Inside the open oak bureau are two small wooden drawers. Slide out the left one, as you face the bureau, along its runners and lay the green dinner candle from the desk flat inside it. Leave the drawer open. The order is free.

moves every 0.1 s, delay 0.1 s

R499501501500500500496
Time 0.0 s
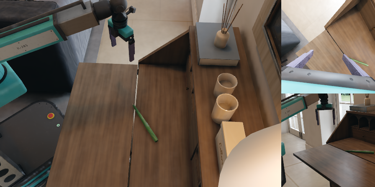C554 R477729475500600500566500425128e450664474

R503502499500501498500
R508505497500504495487
R516509493500507491500
R522512490500509488478
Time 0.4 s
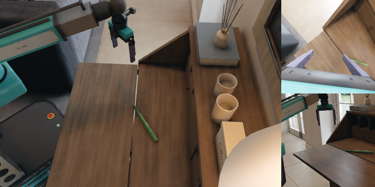C554 R481731473507600500562496422115e449666472

R526514488500510486500
R527515487501511484491
R528515487502512484500
R528514487502512484491
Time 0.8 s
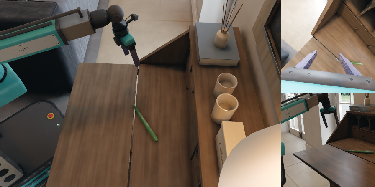C554 R491736468525597499549486414097e446671469

R528514487502511483500
R528514487503510483490
R528514487504510483500
R529514487505510484491
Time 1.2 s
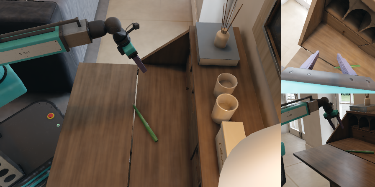C554 R503741462547588497531481407078e443681464

R530515487506510484500
R532516488506510483491
R536518489507509483500
R540520489507508483492
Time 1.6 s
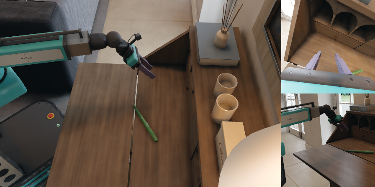C554 R516748457566575496513484402060e442693460

R544522489507508484500
R547524491507508485495
R546525493507506486500
R542523495506504489500
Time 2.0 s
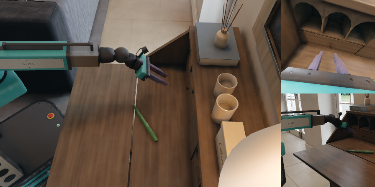C554 R535757452581559495499494400047e450709456

R533518497504503492500
R524513499502502494500
R514509501501502497500
R505504502501501499497
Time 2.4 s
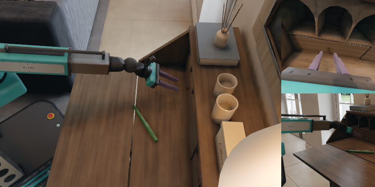C554 R548764450586550495495500400047e460722455

R500502502
hold
R499501502499500500497
hold
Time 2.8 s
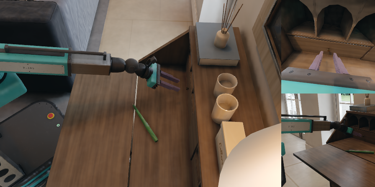C554 R549764450587550495494500400044e461723455

hold
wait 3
R499502502
hold
R500502503
